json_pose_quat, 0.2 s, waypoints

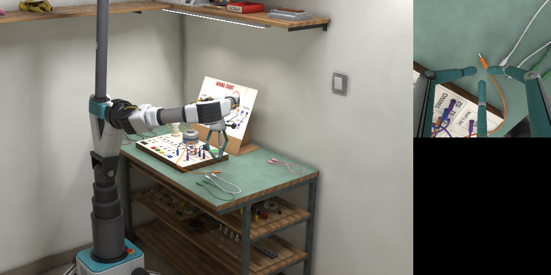R 485 -287 907, 0 0 -100, -100 -7 0, 22, tips 0 -18 199, 15 9 200, -15 9 199. Base. Camera -1127 -2284 1935, 57 74 -34, 79 -61 0
{"arm": {"position": [0.485, -0.287, 0.907], "rotation": [0.000, -0.733, 0.680, 0.000], "gripper": 0.022, "thumb": [0.000, -0.018, 0.199], "index": [0.015, 0.009, 0.200], "middle": [-0.015, 0.009, 0.199]}, "base": [0.000, 0.000, 0.000]}

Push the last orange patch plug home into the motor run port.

{"arm": {"position": [0.485, -0.289, 0.898], "rotation": [0.002, -0.733, 0.680, -0.001], "thumb": [0.000, -0.017, 0.199], "index": [0.014, 0.008, 0.199], "middle": [-0.015, 0.009, 0.200]}}
